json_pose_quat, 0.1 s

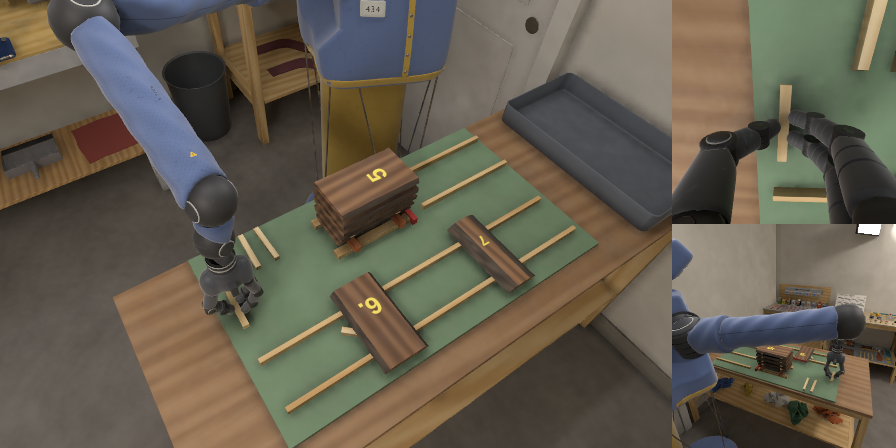R 790 -470 44, 0 -1 -100, -39 92 0, 8, tips 0 -16 176, 15 14 178, -15 15 177. Base. Camera 1326 -326 1032, -59 9 -80, 14 99 1
{"arm": {"position": [0.790, -0.470, 0.044], "rotation": [0.001, 0.197, -0.980, 0.003], "gripper": 0.008, "thumb": [0.000, -0.016, 0.176], "index": [0.015, 0.014, 0.178], "middle": [-0.015, 0.015, 0.177]}, "base": [0.000, 0.000, 0.000]}

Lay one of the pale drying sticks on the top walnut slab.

{"arm": {"position": [0.780, -0.457, 0.069], "gripper": 0.000, "thumb": [0.000, 0.009, 0.164], "index": [0.015, -0.005, 0.170], "middle": [-0.015, -0.003, 0.169]}}
